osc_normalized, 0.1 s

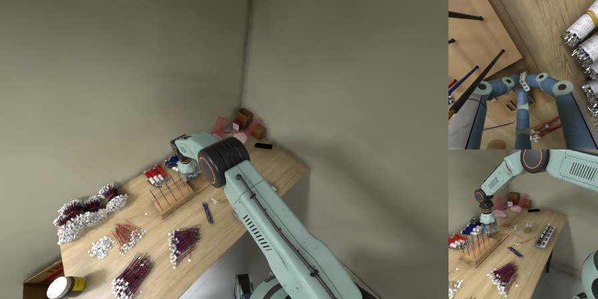R 525 367 34, 0 0 -100, 93 -38 0, 10, tips 0 -13 146, 13 6 147, -11 5 145. Base. Camera 50 206 796, 65 -3 -76, -5 -100 0

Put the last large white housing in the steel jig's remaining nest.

[-0.003, -0.006, 0.025, 0.000, 0.000, 0.035, 1.00, 0.000, 0.000, 0.000, 0.000, 0.000, 0.000, 0.000, 0.000, 0.000, 0.000, 0.000, 0.000]
